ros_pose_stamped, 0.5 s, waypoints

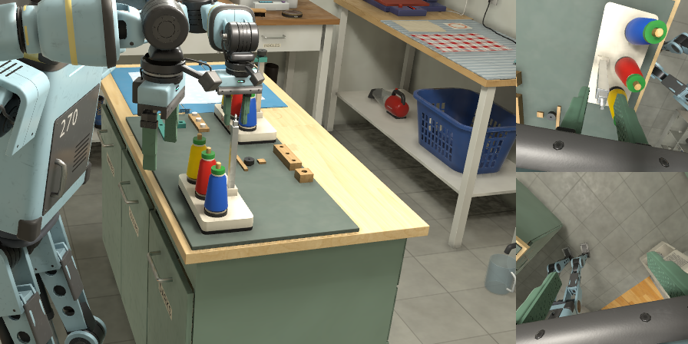R 400 -407 432, 0 0 -100, 0 -100 0, 110. L 413 214 255, 0 0 -100, -88 -47 0, 33. Base. Camera 714 -1513 936, -12 90 -42, 98 17 8
right_pose: {position: {x: 0.4003, y: -0.4074, z: 0.4320}, orientation: {x: 1.000, y: 0.000, z: 0.000, w: 0.001}}
right_gripper: {position: 0.1100}
left_pose: {position: {x: 0.4128, y: 0.2143, z: 0.2547}, orientation: {x: -0.858, y: 0.513, z: 0.002, w: 0.002}}
left_gripper: {position: 0.0326}
base: {forward: 0.0000, left: 0.0000, turn_left: 0.000}

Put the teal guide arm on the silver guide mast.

right_pose: {position: {x: 0.3999, y: -0.4078, z: 0.4321}, orientation: {x: 1.000, y: 0.000, z: 0.000, w: 0.001}}
left_pose: {position: {x: 0.4128, y: 0.2143, z: 0.3107}, orientation: {x: -0.858, y: 0.513, z: 0.003, w: 0.003}}
base: {forward: -0.0007, left: 0.0003, turn_left: 0.000}
